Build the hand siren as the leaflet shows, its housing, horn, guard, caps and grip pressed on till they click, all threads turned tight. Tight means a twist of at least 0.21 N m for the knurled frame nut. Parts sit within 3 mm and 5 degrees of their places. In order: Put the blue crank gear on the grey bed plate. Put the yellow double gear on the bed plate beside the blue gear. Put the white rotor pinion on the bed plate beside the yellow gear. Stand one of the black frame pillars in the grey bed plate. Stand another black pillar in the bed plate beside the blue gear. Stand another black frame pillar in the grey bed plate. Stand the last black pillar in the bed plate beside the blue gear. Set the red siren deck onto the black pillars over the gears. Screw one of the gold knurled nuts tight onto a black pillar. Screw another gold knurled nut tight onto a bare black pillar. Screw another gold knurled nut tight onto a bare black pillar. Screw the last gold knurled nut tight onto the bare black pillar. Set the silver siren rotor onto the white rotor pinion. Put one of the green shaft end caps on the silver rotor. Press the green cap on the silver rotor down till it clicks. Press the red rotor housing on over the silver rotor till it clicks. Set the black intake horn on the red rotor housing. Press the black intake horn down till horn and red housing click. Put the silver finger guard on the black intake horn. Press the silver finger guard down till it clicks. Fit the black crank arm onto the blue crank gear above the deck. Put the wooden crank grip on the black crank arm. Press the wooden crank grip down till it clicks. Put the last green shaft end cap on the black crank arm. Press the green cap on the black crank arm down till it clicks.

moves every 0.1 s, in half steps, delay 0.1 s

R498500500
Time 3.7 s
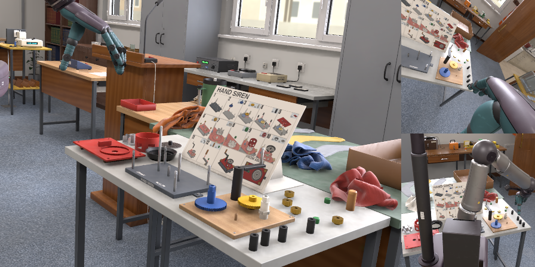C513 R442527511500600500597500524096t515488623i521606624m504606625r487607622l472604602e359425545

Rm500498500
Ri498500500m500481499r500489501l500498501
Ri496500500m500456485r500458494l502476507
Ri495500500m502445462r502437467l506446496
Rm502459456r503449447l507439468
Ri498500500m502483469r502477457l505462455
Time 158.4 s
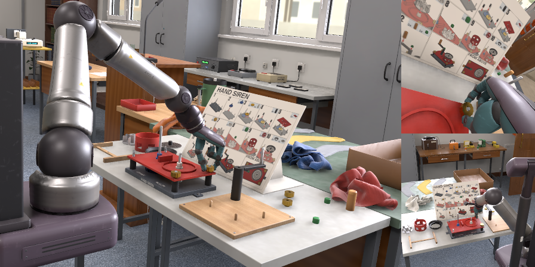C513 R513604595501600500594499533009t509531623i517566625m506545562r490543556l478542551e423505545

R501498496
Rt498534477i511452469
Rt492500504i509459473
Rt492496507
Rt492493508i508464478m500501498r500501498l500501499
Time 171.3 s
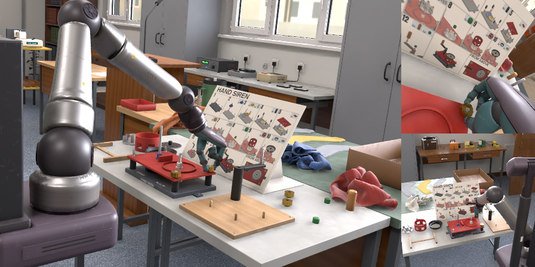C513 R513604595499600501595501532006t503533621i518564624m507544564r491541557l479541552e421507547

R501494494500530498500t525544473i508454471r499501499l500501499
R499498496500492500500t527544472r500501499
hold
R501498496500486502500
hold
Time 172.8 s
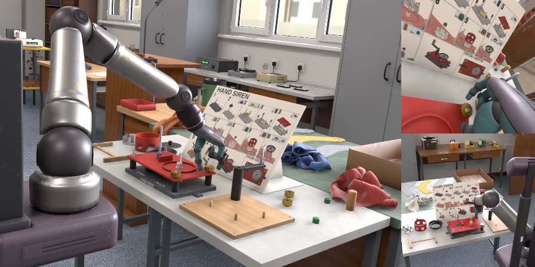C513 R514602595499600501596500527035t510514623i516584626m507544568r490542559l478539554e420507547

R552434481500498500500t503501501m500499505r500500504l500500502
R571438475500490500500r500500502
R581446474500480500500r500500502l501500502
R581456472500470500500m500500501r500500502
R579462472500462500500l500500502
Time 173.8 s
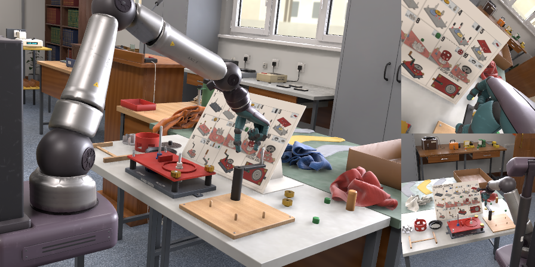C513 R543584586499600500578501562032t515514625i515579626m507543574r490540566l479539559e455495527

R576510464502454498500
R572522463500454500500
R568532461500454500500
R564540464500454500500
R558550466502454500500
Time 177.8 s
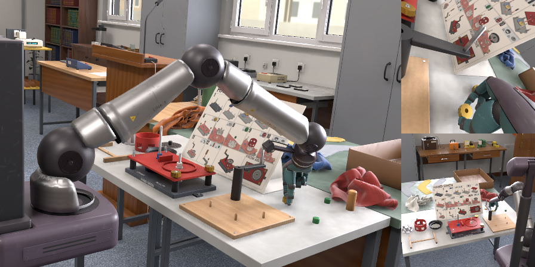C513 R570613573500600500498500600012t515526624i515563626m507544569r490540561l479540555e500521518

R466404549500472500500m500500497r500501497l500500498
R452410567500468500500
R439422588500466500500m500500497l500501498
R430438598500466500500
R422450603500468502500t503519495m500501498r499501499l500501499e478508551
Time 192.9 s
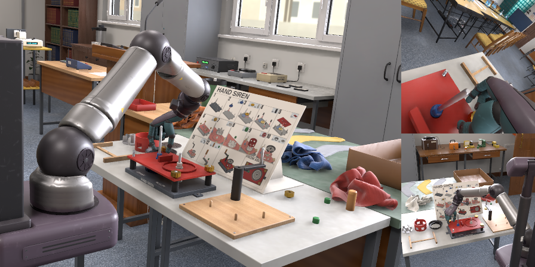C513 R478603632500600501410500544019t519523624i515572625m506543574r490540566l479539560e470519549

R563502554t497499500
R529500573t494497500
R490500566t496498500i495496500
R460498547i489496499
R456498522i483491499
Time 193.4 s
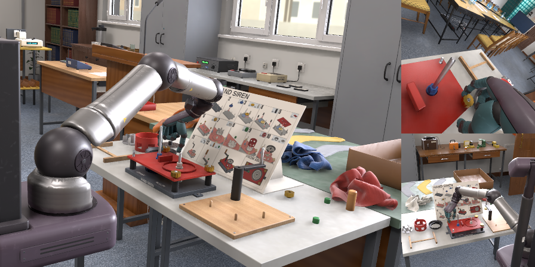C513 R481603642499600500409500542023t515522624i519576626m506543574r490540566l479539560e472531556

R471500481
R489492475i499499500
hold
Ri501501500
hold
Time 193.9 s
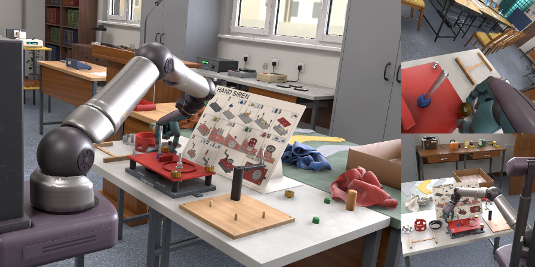C513 R478603640500600500410500544021t515522624i515572626m506543574r490540566l479539560e471526554

hold
R489498491
R481498480
R491500459
R513500444
R546502466
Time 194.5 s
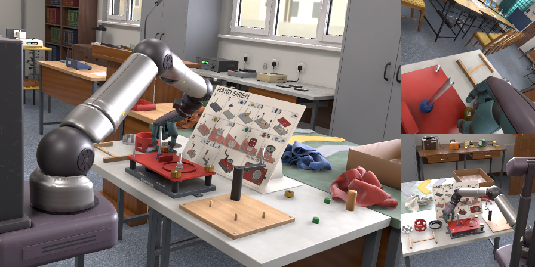C513 R476603636500600500410500544021t515522624i515572626m506543574r490540566l479539560e470520550

R567500506
R555500552
R528500575
R488498584i495493499
R457496574i492485498
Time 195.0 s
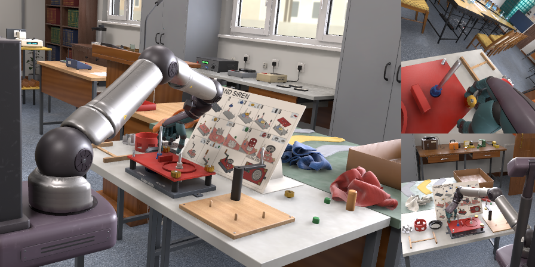C513 R483603640499600500409499542027t515522624i519583627m506543574r490540566l479539560e474533557

R418496520i498492499e453472510
R411490479i499499500
R436492440
R470498421
R514498436t516509501i500501500
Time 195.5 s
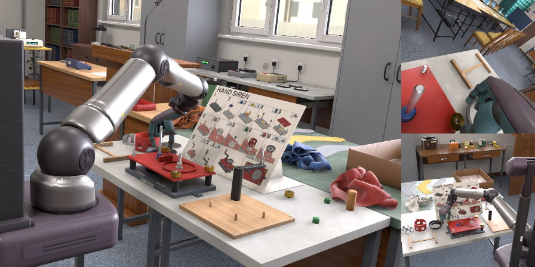C513 R472603642501600501410500544029t497513622i515571625m506543574r490540566l479539560e467522553

R542500464t526513502
R545502504t517513500
R531502524t502502500
Rt497498500
R501498508t495497500
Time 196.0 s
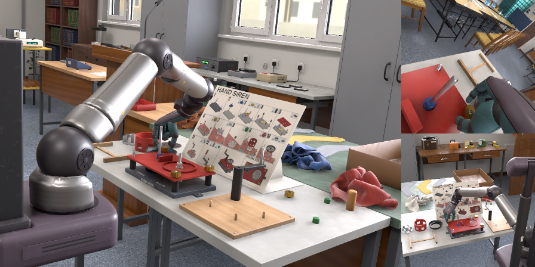C513 R477603639500600500410500544019t519524624i515572625m506543574r490540566l479539560e470525553

hold
R500498498
hold
Rt500504500i500495500
R500500500
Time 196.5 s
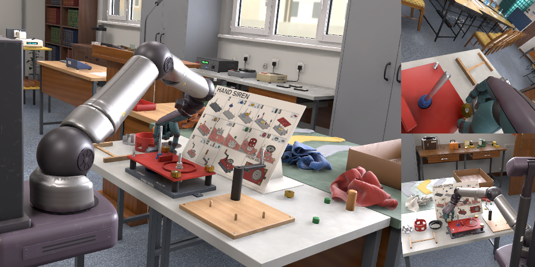C513 R478603639500600500410500544020t515522624i515571625m506543574r490540566l479539560e470525554

R502500500500502500500t500504500i500495500
R502500500500516500500t500503500i500495500
R502500498500532500500t500503500i500495500
R500498498500544500500t500499500i500498499
R500498498500550500500t502519495i503479493m500500498r500500498l500501499
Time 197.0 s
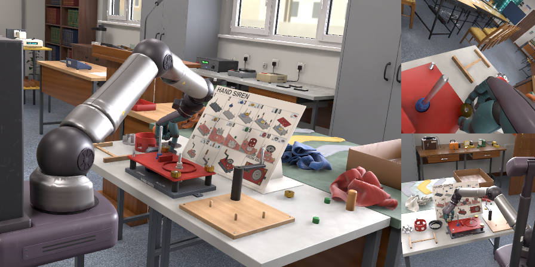C513 R478604640500600500418500557014t515525624i515567626m506543574r490540566l479539560e469522552

R502498498500550498500t505538484i507462481m500500497r500500497l501500497
R502498498502550498500t506541481i508460479m500500497l501500497
R501496496502548498500t505534486i506467485m500500497r500500497l501501497
R501496496502548500500t504526491i504474490m500500497r500500497l501500497
R501496496500548500500t506524492i504476491m500500497r500500497l500500498e462470489
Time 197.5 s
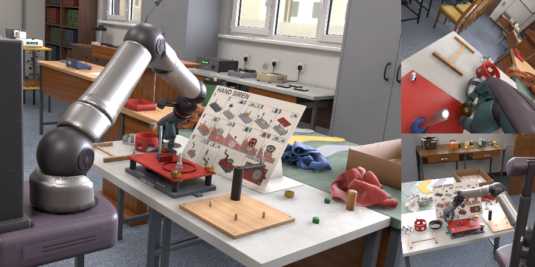C513 R478604640500600500444500583010t512529624i517564625m506544570r490540562l479540556e464513547

R500496498500550500500t508529489i504471487m500500497r500500497l500500498
R499498496500550500500t510533486i503466483m500500497r500500497l500500498
R500496498500550498500t512538482i505462480m500500497l500501498
R501496496500550498500t514542478i508459476m500500497r500501498l500501498
R501496496500548498500t517546474i509456472
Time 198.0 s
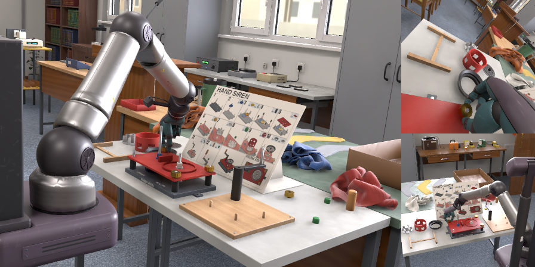C513 R477604640500600500478500597008t506530623i517563625m506544565r491540558l479540552e455507545

R503496496502538500500t519548471i509455469m500501498r499501499l500501499
R504496498500528500500t521547472r499501499l500501499
R504496498500522498500t523546472i509455471m500501499
R504494498500518498500
R504494498500518498500t525546472r500501499
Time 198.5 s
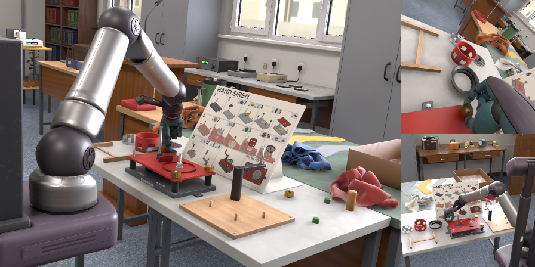C513 R477604640500600500499500600007t503532622i518563624m506545563r490541557l478541551e449505545

R506494497500518498500
R504494498500518498500t526546471i509455471r500502499
R506494497500518498500
R504494498500518498500
R506494497500518498500
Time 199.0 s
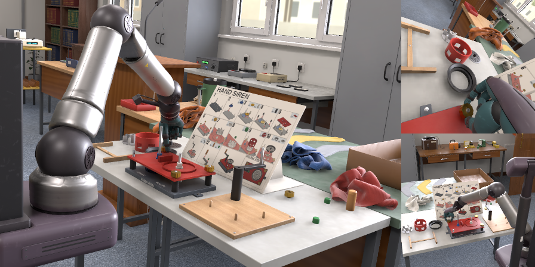C513 R477604640499600500511500599007t503532622i518563624m506545563r490543556l478541551e445505545

R503494496500520498500
R500498498500498500500
hold
hold
hold
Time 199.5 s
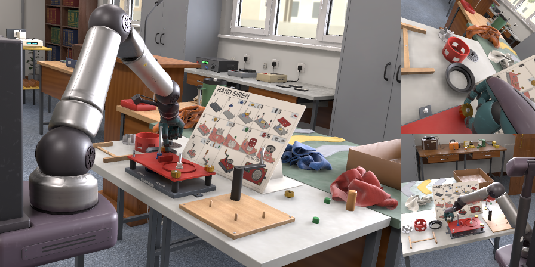C513 R477604640499600500512500599007t504532622i518563624m506545563r490543556l478541551e445505545

hold
R500496498t521538481i505462479
Rt508514497i501487496
Rt500499500i500501500
R499496496t500497500i499504500
Rt501496499i499505500
R501494496t507482501i498518501m500499505r500498504l500500503
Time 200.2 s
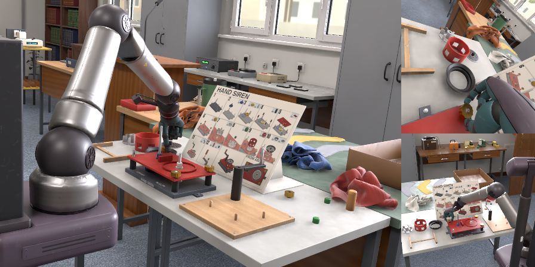C513 R477604640500600500512500599013t503528622i518567625m506545563r490543556l478541551e444505545

R509484491t510483502i498520501m500498507r500499503l500499503
R520470481t509489502i498511500m500498508r500498507l501498506
R540460467t506498501i499499500m500500506r500499504l500499503
R558458452m500501504r500500504l500500503
R577456440i500497500r500500502l500500502
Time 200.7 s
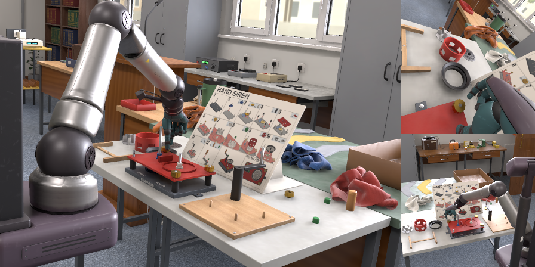C513 R483598636500600500512500599033t514513624i515580626m506543573r490541563l478540557e446502541

R588452432t501501500r500500502
R594448428500502500500m500500501e529478458
R595448425500504498500r500499501l501500501e521480461
R597450425498510496500r500499501
R598448427498514496500r500499501
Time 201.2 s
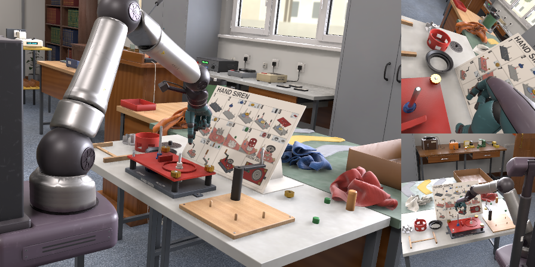C513 R503588621501600500515500599032t515514624i515579625m506544574r490540565l479540559e452497532

R598450429497516494500r500500501l500499501
R600450431497516494500
R603454435495516495500
R607456438497516494500
R610460442497516492500
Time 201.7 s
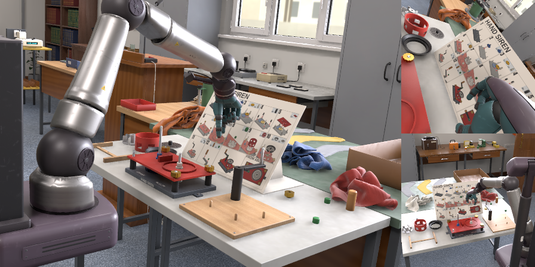C513 R526578606504600497526502596032t515514624i515579625m506544574r490540566l479539560e456495527

R612462446497516492500
R615464451497516492500e536520514
R617470455497516494500e543528521
R622482460497516492500
R621496465499516492500
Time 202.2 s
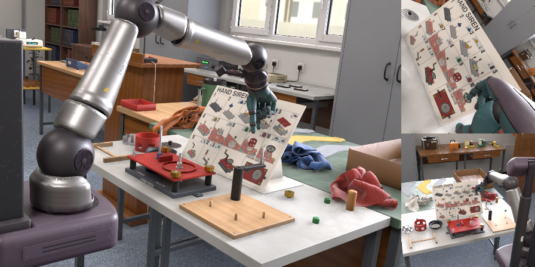C513 R551571596509599494538502592032t515514624i515579625m506544574r490540566l479539560e465500529

R613526470499516492500
R599556473499518492500
R578590478499518492500
R555608485499516492500
R533618490499512494500
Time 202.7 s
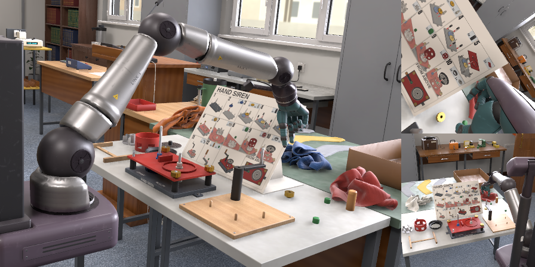C513 R572584591513599491550501587032t515514624i515579625m506544574r490540566l479539560e477509534

R519618494499508496500
R509608495
R503594496e524532515
R499572496
R498554498
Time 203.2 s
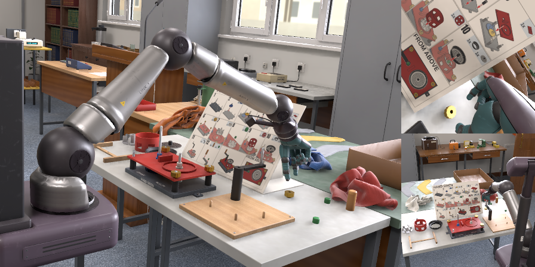C513 R575606590514598490553501585032t515514624i515579625m506544574r490540566l479539560e483517537

R498530498
hold
R500502498
hold
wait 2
R500510498t500505500i500495500
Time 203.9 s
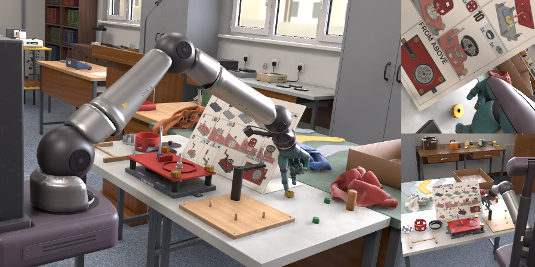C513 R575611590515598490553500585032t515514624i515579625m506544574r490540566l479539560e484518537

R500522500502500498500
R498530500i500495500
R498530500t500504500i500495500
R498522498i500495500
R500516498t500503500i500495500
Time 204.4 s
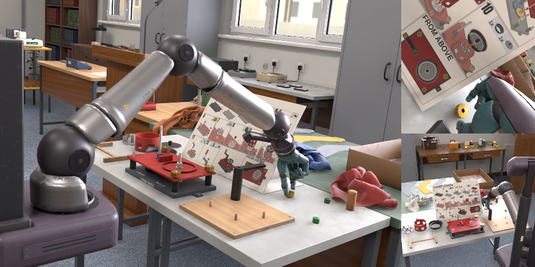C513 R575616591515598491553499585023t515520624i515572625m506544574r490540566l479539560e486520537

R500508498t500504500i500495500
Ri500495500
Rt500504500i500495500
Rt500504500i500494500
Rt499500500i500498500
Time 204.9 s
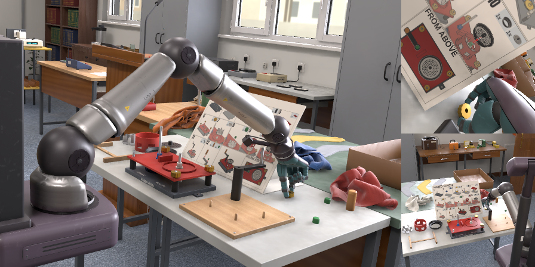C513 R575617591515598491553499585015t515524624i515566626m506544574r490540566l479539560e487521537

Rt501506499i501493498m500500499r500500499l500501499
Rt502513497i502487496m500500497r500500497l501500497
R498496498t502518495i502484494l501500497
R498478498i502485495m500500497r500500497l501501497
R500456498t502518496i502484495m500500497r500500497l501500497
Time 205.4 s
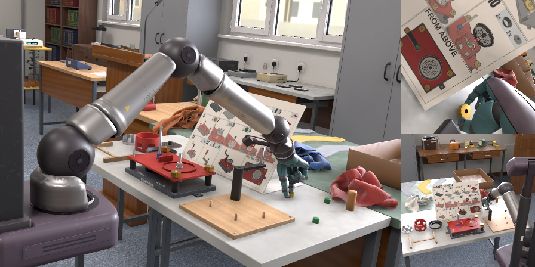C513 R575617591515598491553499585013t515525624i515563625m506544572r490540563l479539557e486520537

R500428498m500500497r500500497l500500498
R498408498m500500497r500500497l500500498
R494390499t502517495m500500497r500500497l500500498
R484380500e457462493
R466378502500494502500m500500497r500501498l500501498e450454488
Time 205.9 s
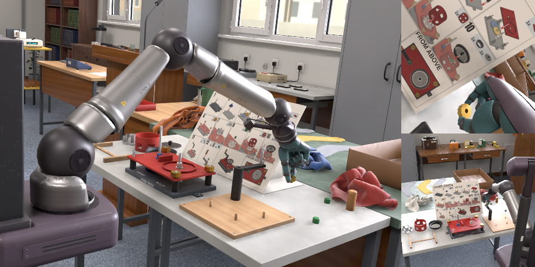C513 R574600591516598491553499585012t515526624i515564625m507544567r490540559l479539553e480513536

R448382501500486502500e447448478
R426394503500478500500m500500497
R408410504500470500500m500501498r499501499l500501499
R392430506500466500500
R382444507500464500500
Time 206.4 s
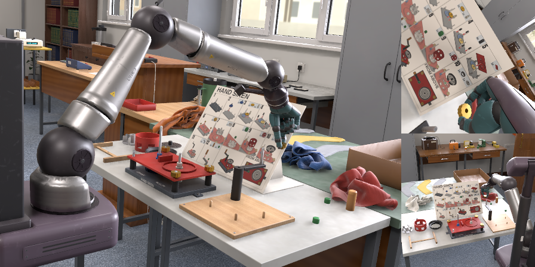C513 R560577592517598494540499592013t515526624i515564625m507545563r490541557l478541551e467500528

R376458508500464502500r500501499
R374464510500464502500
R372470510498466502500
R373474514498466500500
R371480518500464500500
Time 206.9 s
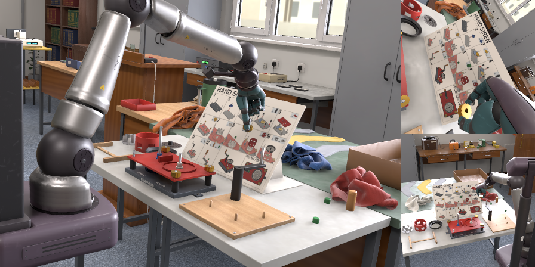C513 R533569594518598498515500599013t515526624i515564625m507545563r490542556l478541551e454490517

R374486522500464500500
R372492524500464502500
R373496528500466502500
R375502532500466502500
R378506536500466500500
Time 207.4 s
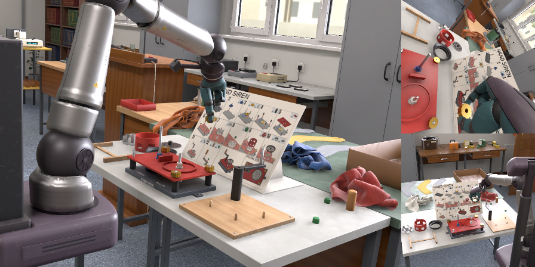C513 R505567600517598503488500599013t515526624i515564625m507545563r490542556l478541551e446487510

R378514540500464500500
R378516542500464500500e483500508
R380520543500464502500
R380524543500464502500
R382530543500464502500
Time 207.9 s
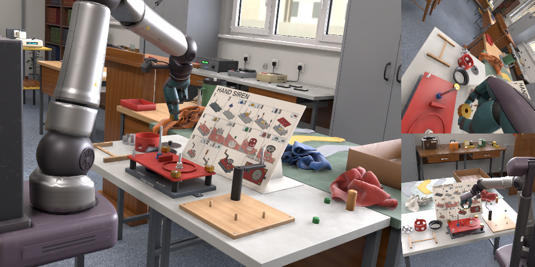C513 R479570610516598507462500593013t515526624i515564625m507545563r490542556l478541551e443487512

R388538542500466500500
R402556537502466500500
R417572531502468500500
R442584519500470502500
R463580511500476502500
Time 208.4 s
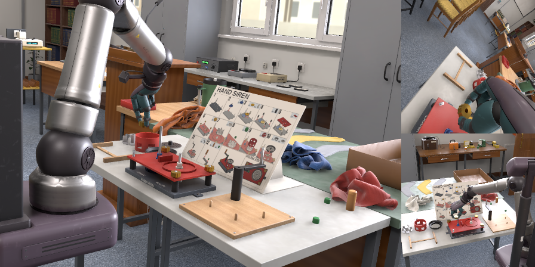C513 R457582619514598511440500580013t515526624i515564625m507545563r490542556l478541551e446490520

R482568504500482502500
R492550499
R498528498502494500500
R500512498
hold
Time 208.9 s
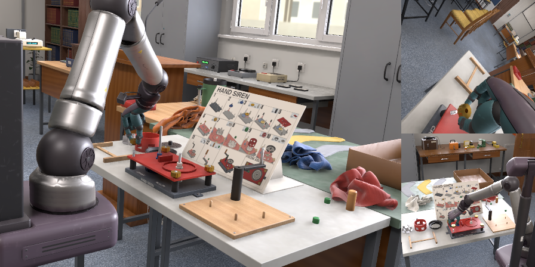C513 R453594620512599512431499573013t515526624i515564625m507545563r490542556l478541551e450493526

hold
hold
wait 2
R498504498
R498510498
R498516498
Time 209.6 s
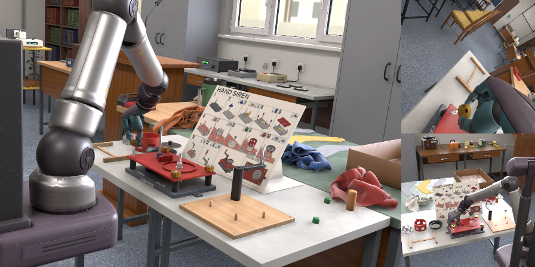C513 R453596621512598512431499572013t515526624i515564625m507545563r490542556l478541551e450494527

R498516498
R498514498e495506511
R498512496t501517495r500501500e495504511
R499514496e497504510
R499514496e503506510
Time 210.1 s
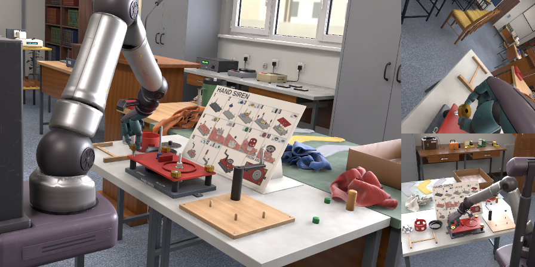C513 R453599621512598513431499572013t514526624i515564625m507545563r490543556l478541551e450495529

R500516498e505508509
R500514498e505506507
R500512498e505506507
R500508498e505504505
R500504498e502502504
